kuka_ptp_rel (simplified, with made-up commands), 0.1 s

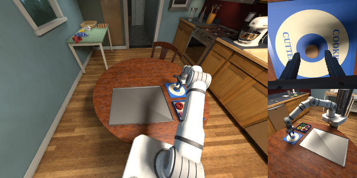R joints 5 66 54 0 60 62, 779 -61 809, 0 -1 -100, 92 40 0, 47. Torso joints 488. Base. Camera -2 176 1517, 62 22 -75, 33 -94 0

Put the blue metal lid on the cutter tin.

PTP_REL {A1 -0.03, A2 0.94, A3 -0.61, A4 -0.01, A5 -0.33, A6 0.03}
